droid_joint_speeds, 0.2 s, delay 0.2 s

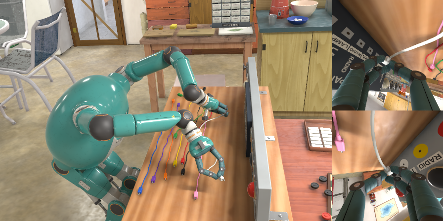R joints 146 83 -113 99 63 -73 23, 675 -406 919, 58 -45 -68, 78 55 30, 0, tips 0 -10 144, 12 13 147, -12 1 143. L joints 151 28 -110 76 84 -93 51, 646 54 916, 51 54 -67, -85 45 -28, 0, tips 0 10 144, 12 -13 147, -12 -1 143. Torso joints 298. Base. Camera 800 -1381 1717, -25 84 -47, 97 24 -8

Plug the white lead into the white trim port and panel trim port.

[-0.11, 0.21, 0.03, -0.26, 0.30, 0.73, -1.05, 1.00, 0.000, 0.000, 0.000, 0.000, 0.000, 0.000, 0.000, 0.000, 0.000, -0.03, -0.19, 0.10, -0.14, -0.19, 0.39, -0.46, 1.00, 0.000, 0.000, 0.000, 0.000, 0.000, 0.000, 0.000, 0.000, 0.000, -0.001, 0.000, 0.000, 0.00]
